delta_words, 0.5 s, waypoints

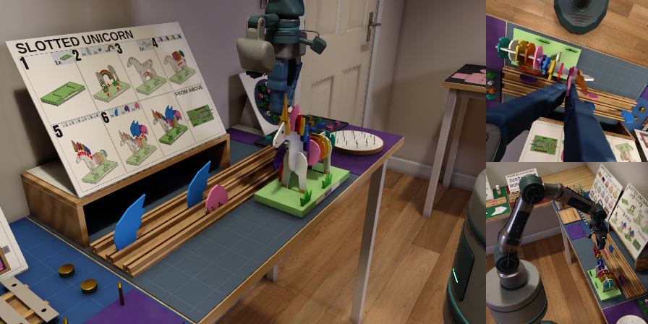R 74 249 813, -1 100 -1, -60 -2 -80, 3. Base. Camera 471, 0 41 91, 100 0 0

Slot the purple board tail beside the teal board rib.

R left 16 up 1 away 10 cw 1 open 15 B500500500
